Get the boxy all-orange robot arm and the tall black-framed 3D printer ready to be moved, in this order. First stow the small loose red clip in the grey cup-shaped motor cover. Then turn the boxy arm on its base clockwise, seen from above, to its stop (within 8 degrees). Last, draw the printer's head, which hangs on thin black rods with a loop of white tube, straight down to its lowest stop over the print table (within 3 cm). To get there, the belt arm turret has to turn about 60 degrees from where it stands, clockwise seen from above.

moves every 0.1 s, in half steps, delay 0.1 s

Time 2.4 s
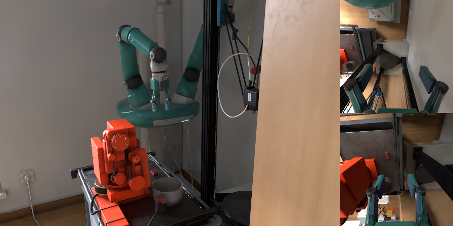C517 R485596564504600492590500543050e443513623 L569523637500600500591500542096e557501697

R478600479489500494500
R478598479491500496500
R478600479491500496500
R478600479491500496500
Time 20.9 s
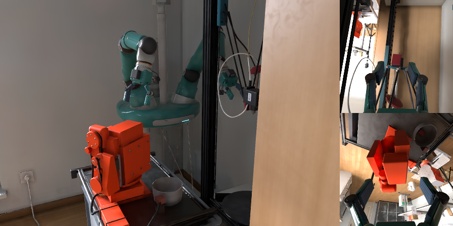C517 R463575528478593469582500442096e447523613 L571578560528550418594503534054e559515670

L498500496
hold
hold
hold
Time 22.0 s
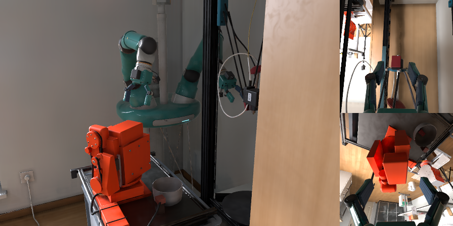C517 R463575529478593469582500442096e447523613 L570579559531550419593500536054e558515669

L510508473
L522520447
L525524439
L520518450
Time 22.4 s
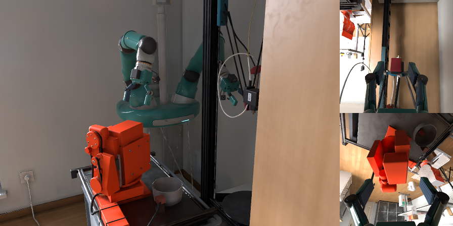C517 R463575528478593469582500442096e447523613 L574582550531551420593500536054e558522662

L515510464
L510506473
L506502485
hold
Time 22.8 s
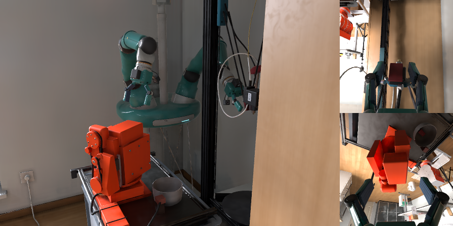C517 R463575529478593469582500442096e447523613 L576585544531551420593500536054e559527657

hold
L499494502
hold
L500496500500500500460
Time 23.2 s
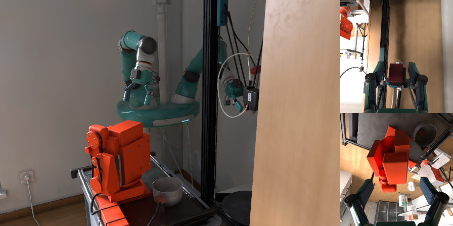C517 R463575529478593469582500442096e447523613 L576585544531550420593500536054e559527657

L499496502500500500460
L499496502498500499460
L499496502498500499460
L500498500500500500460
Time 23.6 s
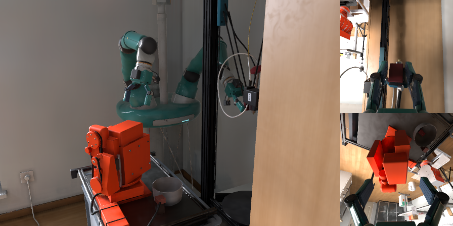C517 R463575529478593469582500442096e447523613 L576585544532550419593499536030e559527657

hold
L499502502
L499520502
L499544502
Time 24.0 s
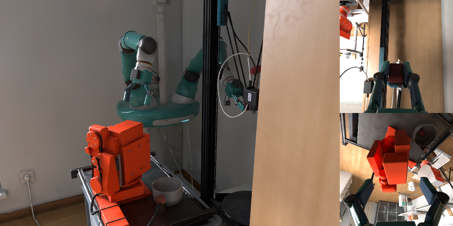C517 R463575529478593469582500442096e447523613 L576585544532550419593499536030e559527657

L499574502
L499592502
L499606502
L499608502
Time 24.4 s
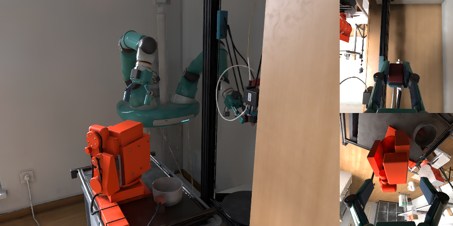C517 R463575529478593469582500442096e447523613 L576600543532549419593500537030e560533653

L499608502
L499606502
L500606503
L500604503
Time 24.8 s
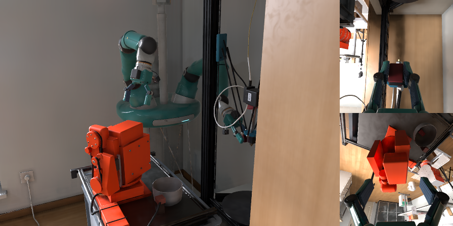C517 R463575529478593469582500442096e447523613 L576626543532549419593500537030e562549644

L500604503
L500604503
L500604503
L500602503
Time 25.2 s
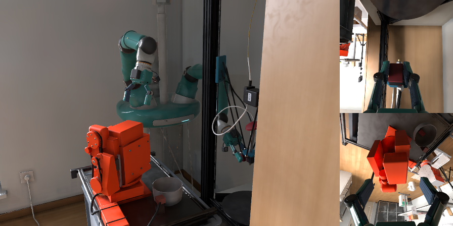C517 R463575529478593469582500442096e447523613 L576648543532549419593500537030e562567639

L500602503
L500600503
L500596503
L500588503
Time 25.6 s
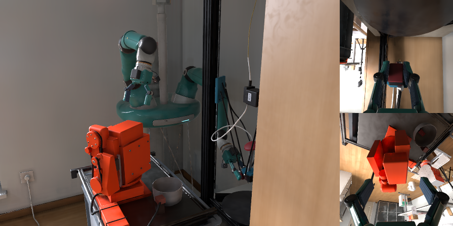C517 R463575529478593469582500442096e447523613 L576669543532549419593500537030e560587638

L500576503
L500566503
L500556503
L500548503
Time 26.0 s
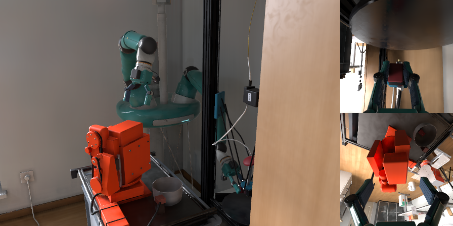C517 R463575529478593469582500442096e447523613 L577685543532550419593500536030e556604640

L500536503
L500526503
L500514503
hold
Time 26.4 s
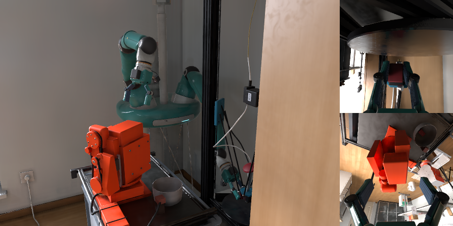C517 R463575529478593469582500442096e447523613 L577690543532549419593500537030e553612642

hold
L500508503502502501524
hold
hold
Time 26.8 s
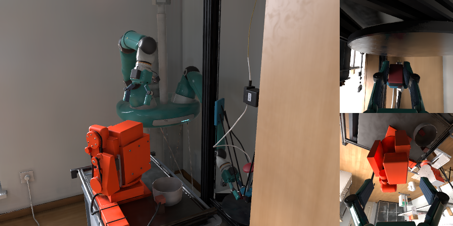C517 R463575529478593469582500442096e447523613 L576692544531550419593500536039e553613643

L501492498500500500500
hold
hold
L499494504
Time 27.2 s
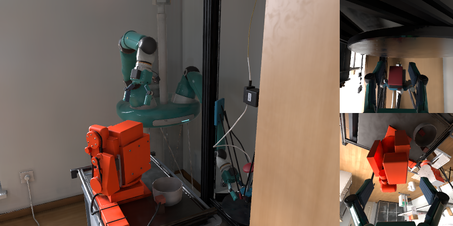C517 R463575529478593469582500442096e447523613 L576691544531550419593500536054e553612643

L493488520
L486480539
L481472558504500501500
L479464572506502502500
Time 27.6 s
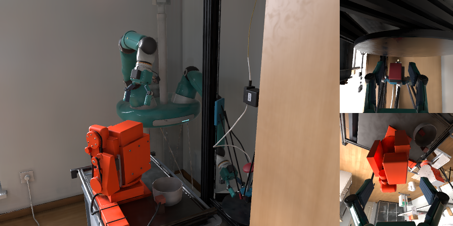C517 R463575529478593469582500442096e447523613 L574688551531551420593500536054e559600640

L480454580508504503500
L484450585509504504500
L489454574510502503500
L493462557510502503500
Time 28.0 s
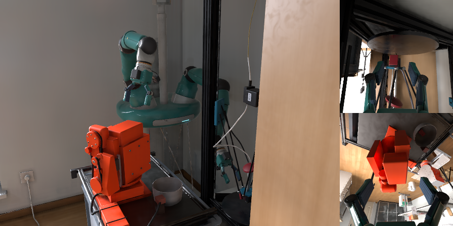C517 R463575529478593469582500442096e447523613 L571679568528557422594500534054e567581641

L495476534506502502500
hold
L500498503
hold
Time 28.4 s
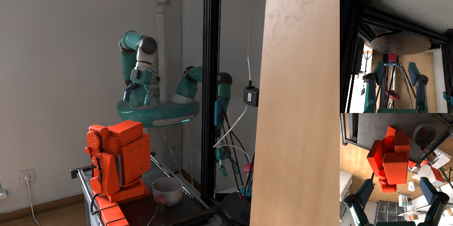C517 R463575529478593469582500442096e447523613 L570676572527559424594500533054e569576642

hold
hold
hold
hold
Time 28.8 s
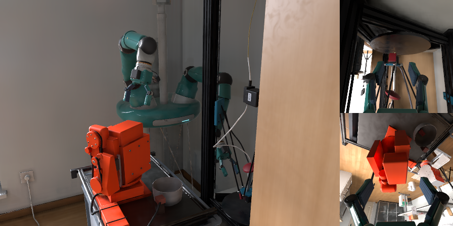C517 R463575529478593469582500442096e447523613 L570676572527559424594500533054e569576642

hold
hold
hold
hold
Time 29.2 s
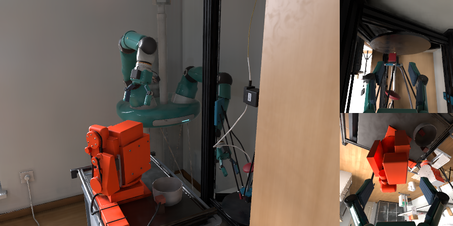C517 R463575529478593469582500442096e447523613 L570676572527559424594500533054e569576642

done
